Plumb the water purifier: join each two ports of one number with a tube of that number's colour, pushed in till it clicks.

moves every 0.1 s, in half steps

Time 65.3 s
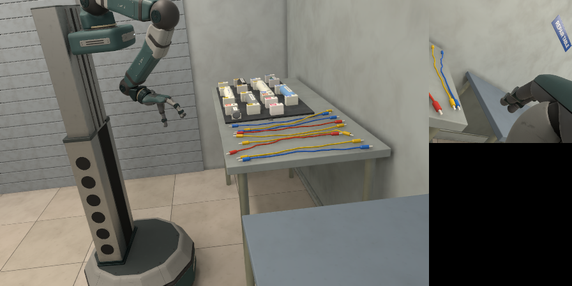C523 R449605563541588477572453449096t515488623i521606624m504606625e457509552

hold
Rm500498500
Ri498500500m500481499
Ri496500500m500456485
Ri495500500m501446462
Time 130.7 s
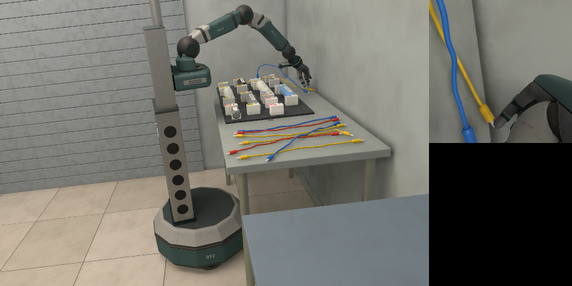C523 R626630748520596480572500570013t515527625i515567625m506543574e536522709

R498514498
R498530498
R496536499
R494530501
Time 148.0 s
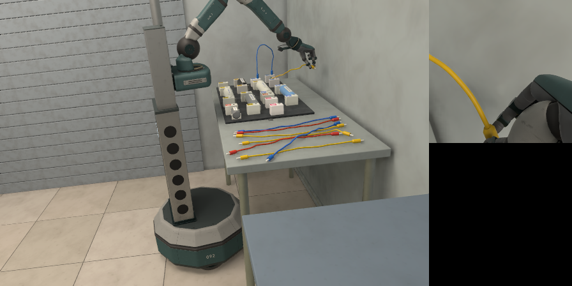C523 R622593703529595484589480541002t515534624i516558626m507545563e520490687

R473454371526544498500
R472460367528546496500
R472466365528548496500t501511496i502489496
R470468363527548494500t499499502i500501502m500499511
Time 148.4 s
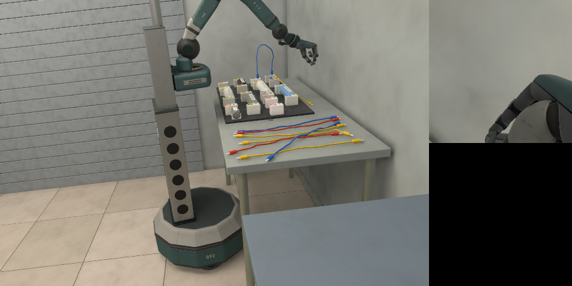C523 R616585677528596494596472506000t516541623i517551624m507545563e511482677

R463472374529548493500i500500502
R453476396533546491500t500501501i500499501
R441484449535538488500t500504499i500495499
R447494500525520490500t501511496i502488496m500500498
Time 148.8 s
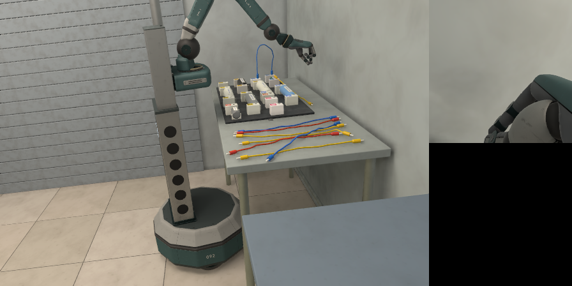C523 R606581662535593508590468471000t515540625i517551626m507544574e503477671

R472502517512506496500t502515495i503485494m500500497
Rt501506498i501494498m500500497
Ri500496499m500500497
R500500498t500504499i499496499m500500497
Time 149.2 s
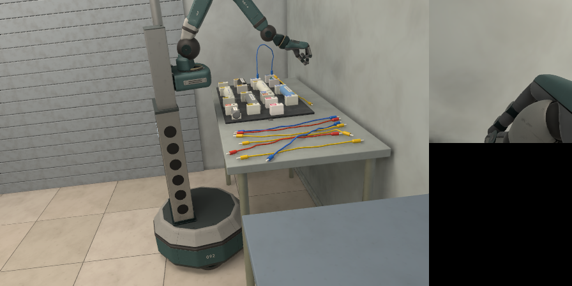C523 R605581664536593510590468470000t515541624i517551626m507544569e501476672

Rm500500497
Rt500503499i500497499m500500499
Rt500497499i500504500m500500502
Rt500489500i498515502m500500505
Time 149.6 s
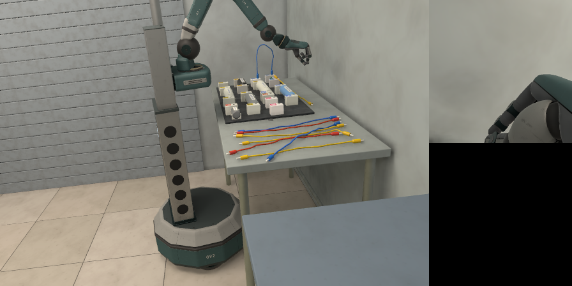C523 R604581664536593510590468470000t515539624i517553626m507544569e501476672

Rt500485500i499515500m500500506
Rt500488500i499512499
Rt500494500
hold
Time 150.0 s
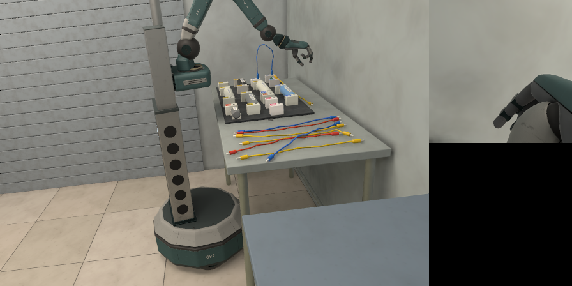C523 R604581664536593510590468470016t515525624i515568625m507544574e501476672

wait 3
Rt501501500
hold
R500494500t500501500
R498480500
R496460499
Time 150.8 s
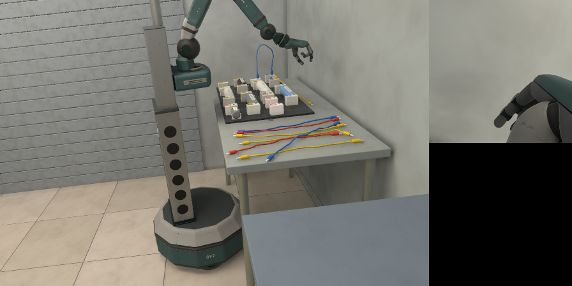C523 R604579664536593510590468470015t515526624i515568625m507544574e500476672

R494432499
R496418499
R496422499
R498442498
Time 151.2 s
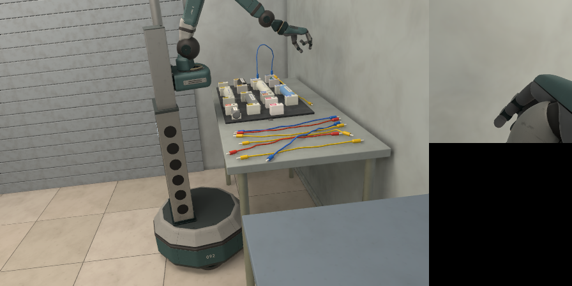C523 R603564664536593509590468470015t515526624i515568625m507544574e489471673

R500470500
hold
hold
hold
R492500538508498497500t500499500i500501500
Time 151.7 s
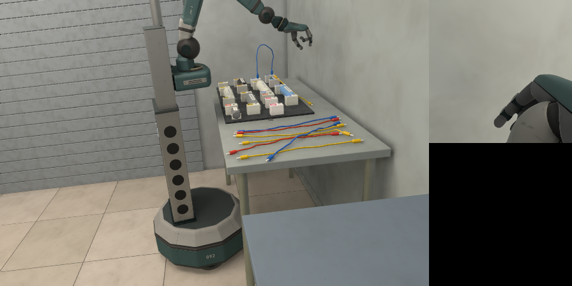C523 R603561664536593509590468470015t515526624i515568625m507544574e487470673

R484502579515494494500
R477502611521492493500
R477502623523490492500
R476500629525488494500
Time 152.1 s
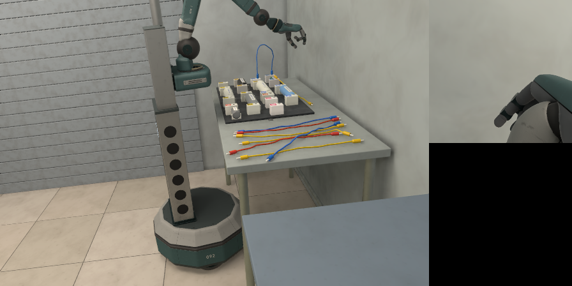C523 R600562684539589523590468470016t515525624i515569625m507544574e484470677

R477502633525488494500
R475502636528486496500
R475504636528486498500
R475504636528486499500
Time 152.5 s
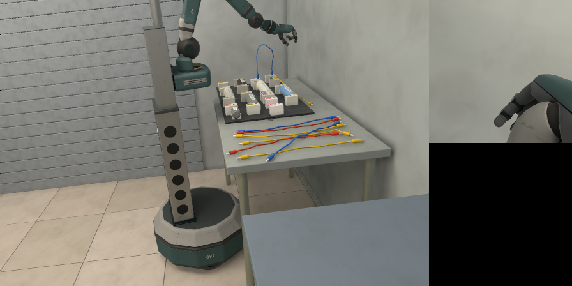C523 R595562710539582542591470473016t515525624i515569625m507544574e484470681

R477504635528486499500
R477506635526486500500
R477512635527486502500
R476522629527486504500
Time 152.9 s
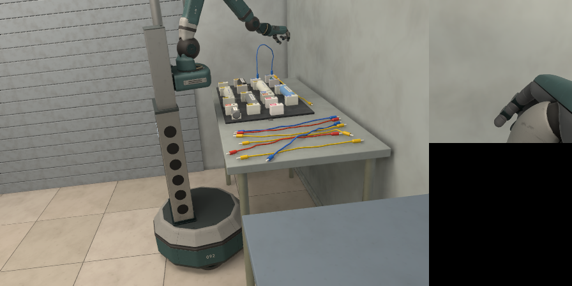C523 R590563737534572560594475477016t515525624i515569625m507544574e488471687

R477536623525488504500
R480552613523488504500
R482564602521490505500
R486574589519492505500
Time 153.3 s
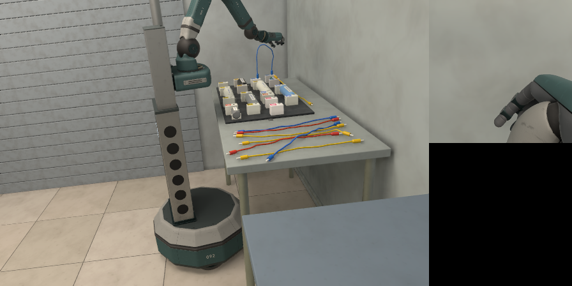C523 R586572760527563573596482481016t515525624i515569625m507544574e498477697

R486580575515492506500
R488586563513494504500
R490588552511496502500
R493590544511496502500
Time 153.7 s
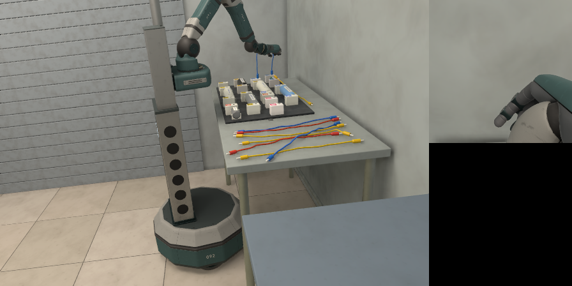C523 R584589774521556580598486484016t515525624i515569625m507544574e509489710

R492590540509496503500
R492588540509496503500
R494586539509496503500
R494582535507498503500
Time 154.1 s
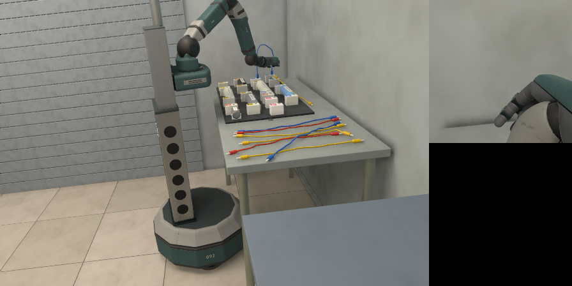C523 R582607783518551584598489485016t515525624i515569625m507544574e518504720

R495574531507498503500
R497544519
R497516507
R498500498500500500500
